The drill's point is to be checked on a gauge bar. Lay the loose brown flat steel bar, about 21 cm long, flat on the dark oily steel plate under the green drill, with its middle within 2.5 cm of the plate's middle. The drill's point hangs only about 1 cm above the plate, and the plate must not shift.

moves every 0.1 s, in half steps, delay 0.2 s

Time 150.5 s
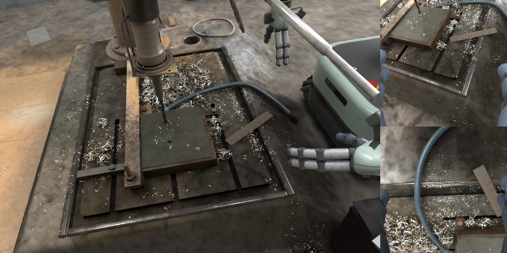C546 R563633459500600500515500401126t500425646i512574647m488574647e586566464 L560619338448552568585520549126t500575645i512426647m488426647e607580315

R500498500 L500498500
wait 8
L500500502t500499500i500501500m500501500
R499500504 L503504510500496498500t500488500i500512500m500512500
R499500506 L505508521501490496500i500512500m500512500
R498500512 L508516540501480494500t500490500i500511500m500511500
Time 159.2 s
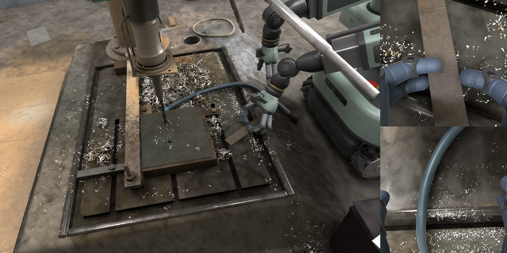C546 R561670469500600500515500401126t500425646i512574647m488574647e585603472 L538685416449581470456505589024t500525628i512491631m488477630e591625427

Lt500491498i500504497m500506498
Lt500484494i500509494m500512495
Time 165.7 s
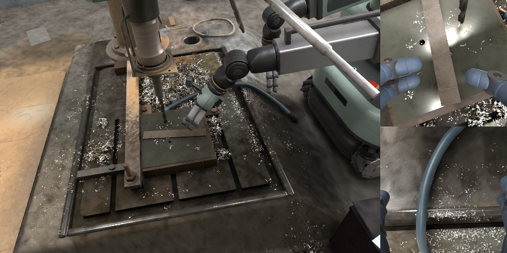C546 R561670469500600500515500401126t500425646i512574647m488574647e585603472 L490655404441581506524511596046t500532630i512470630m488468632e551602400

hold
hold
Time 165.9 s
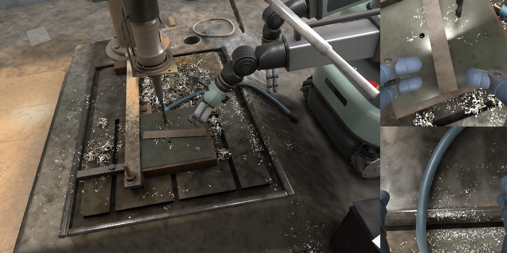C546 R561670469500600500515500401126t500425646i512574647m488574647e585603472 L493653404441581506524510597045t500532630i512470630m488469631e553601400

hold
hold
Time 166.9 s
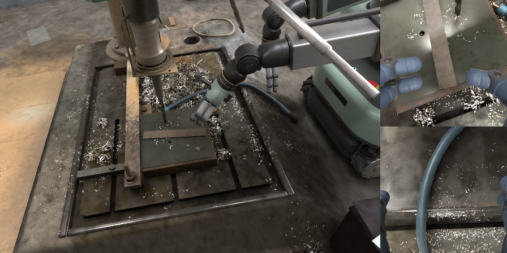C546 R561670469500600500515500401126t500425646i512574647m488574647e585603472 L494653404441581506524510597045t500532630i512470630m488469631e555600400

done
